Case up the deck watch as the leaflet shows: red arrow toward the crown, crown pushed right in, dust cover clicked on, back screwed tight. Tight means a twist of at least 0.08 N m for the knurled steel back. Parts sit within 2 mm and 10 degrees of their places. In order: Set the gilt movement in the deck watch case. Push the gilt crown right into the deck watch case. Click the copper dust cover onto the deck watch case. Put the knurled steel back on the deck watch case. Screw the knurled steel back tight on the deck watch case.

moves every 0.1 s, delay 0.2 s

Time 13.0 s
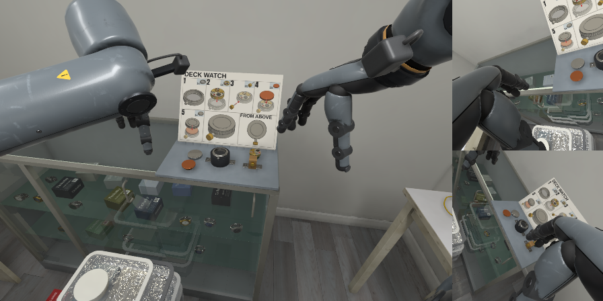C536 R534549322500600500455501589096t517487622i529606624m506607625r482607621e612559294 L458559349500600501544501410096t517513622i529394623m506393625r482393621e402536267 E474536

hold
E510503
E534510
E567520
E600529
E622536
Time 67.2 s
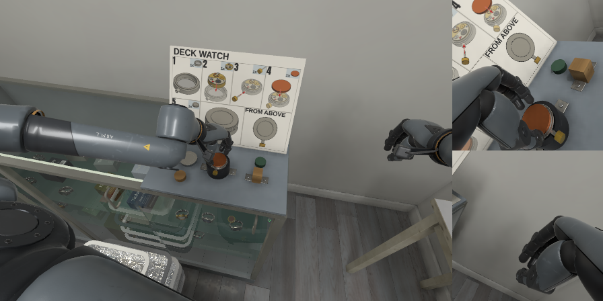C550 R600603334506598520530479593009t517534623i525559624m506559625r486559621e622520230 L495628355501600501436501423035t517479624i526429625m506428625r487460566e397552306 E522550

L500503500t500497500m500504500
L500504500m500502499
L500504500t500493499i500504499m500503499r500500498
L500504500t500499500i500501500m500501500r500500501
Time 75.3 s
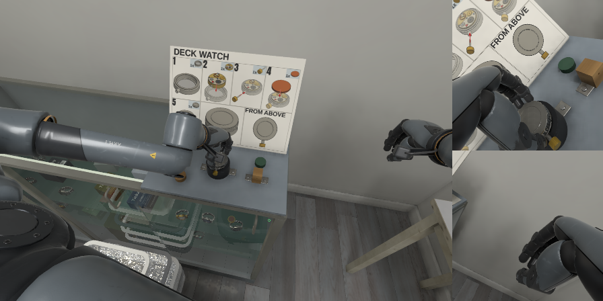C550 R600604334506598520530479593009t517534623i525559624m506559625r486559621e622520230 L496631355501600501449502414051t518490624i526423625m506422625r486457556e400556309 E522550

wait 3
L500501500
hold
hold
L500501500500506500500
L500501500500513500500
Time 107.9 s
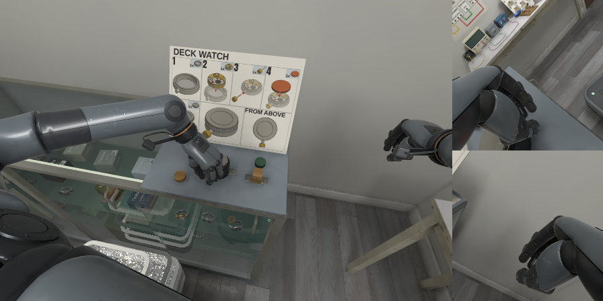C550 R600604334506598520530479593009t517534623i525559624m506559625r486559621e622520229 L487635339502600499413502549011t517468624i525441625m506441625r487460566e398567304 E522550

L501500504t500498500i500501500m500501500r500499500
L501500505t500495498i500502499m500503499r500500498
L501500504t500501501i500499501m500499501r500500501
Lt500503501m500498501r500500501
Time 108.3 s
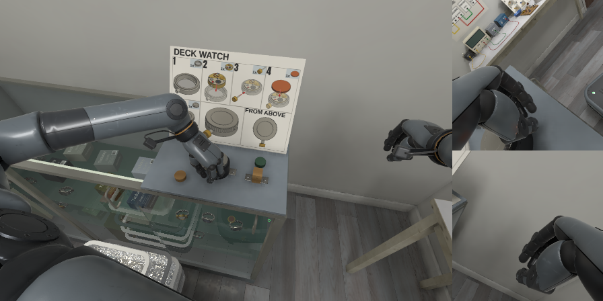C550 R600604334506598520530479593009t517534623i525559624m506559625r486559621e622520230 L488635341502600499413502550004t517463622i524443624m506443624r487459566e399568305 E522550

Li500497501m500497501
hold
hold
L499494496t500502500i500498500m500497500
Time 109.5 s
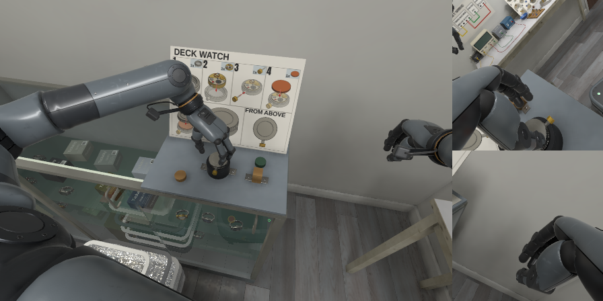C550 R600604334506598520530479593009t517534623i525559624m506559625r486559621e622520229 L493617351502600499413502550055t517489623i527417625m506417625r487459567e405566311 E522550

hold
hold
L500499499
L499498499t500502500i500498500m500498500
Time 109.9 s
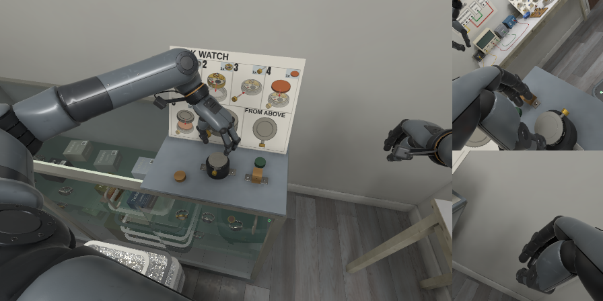C550 R600604334506598520530479593009t517534623i525559624m506559625r486559621e622520230 L495616355502600499413502550057t517490624i527417625m506417625r487459567e407567314 E522550

L492490495500497500500t500508500i501492500m500492500
L482480489500494500500t500513500i501487500m500487500e478477485
L473470483500492500500
L468465480500491500500t500506500
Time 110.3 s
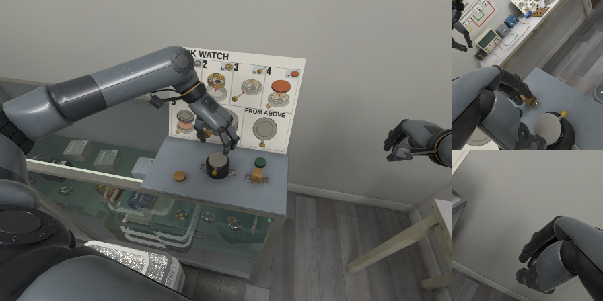C550 R600604334506598520530479593009t517534623i525559624m506559625r486559621e621520229 L491612352502600499411502546071t517497624i528409625m506409625r487459567e402563310 E522550

L468465480500491500500
L471468482499491500500
L478475486499493500500
L484481490499495500500
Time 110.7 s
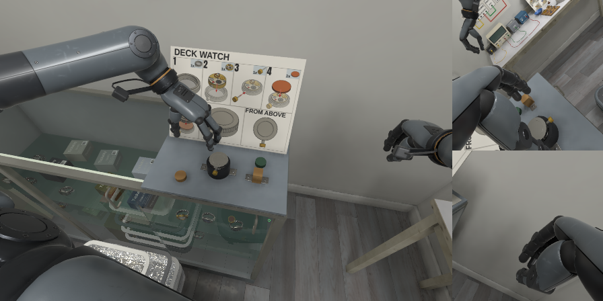C550 R600604334506598520530479593009t517534623i525559624m506559625r486559621e622520230 L479598345502600500406502533083t517503624i528404625m506403625r487459567e392542297 E522550

L492490494
L497497498
hold
L499500501
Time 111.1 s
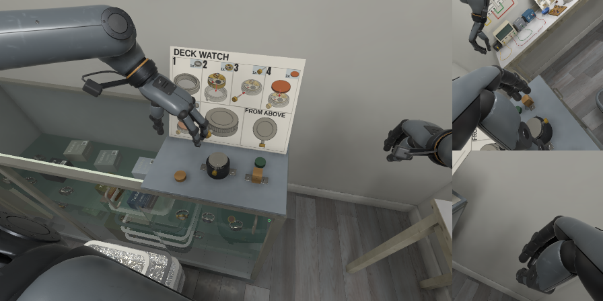C550 R600604334506598520530479593009t517534623i525559624m506559625r486559621e621520230 L474592342502600500404502529083t517503624i528404625m506403625r487459567e391528290 E522550

hold
hold
hold
hold
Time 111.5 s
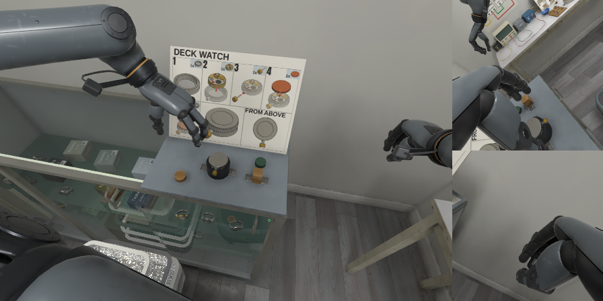C550 R600604334506598520530479593009t517534623i525559624m506559625r486559621e622520230 L474593341502600499404502529083t517503624i528404625m506403625r487459567e391529290 E522550

hold
hold
hold
hold
hold
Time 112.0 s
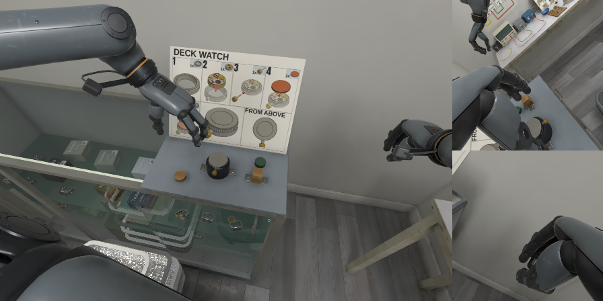C550 R600604334506598520530479593009t517534623i525559624m506559625r486559621e622520230 L474593342502600500404502529083t517503624i528404625m506403625r487459567e391529290 E522550

hold
hold
hold
hold
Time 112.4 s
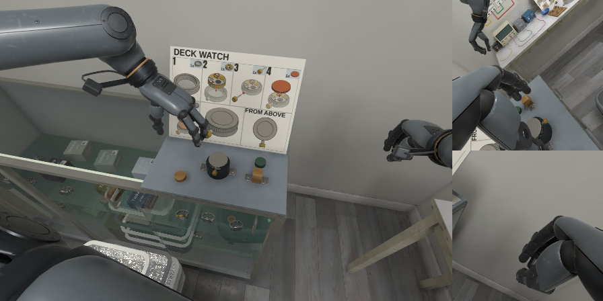C550 R600604334506598520530479593009t517534623i525559624m506559625r486559621e622520230 L474593342502600500404502529083t517503624i528404625m506403625r487459567e391529290 E522550

hold
hold
hold
hold
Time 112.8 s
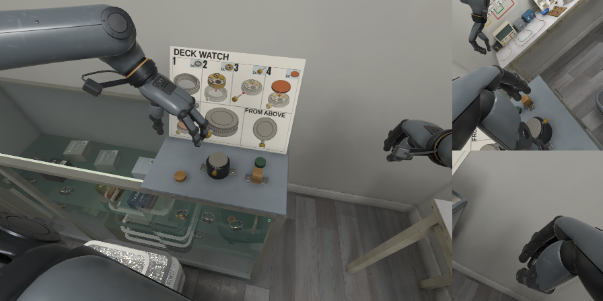C550 R600604334506598520530479593009t517534623i525559624m506559625r486559621e622520230 L474593342502600500404502529083t517503624i528404625m506403625r487459567e391529290 E522550

done
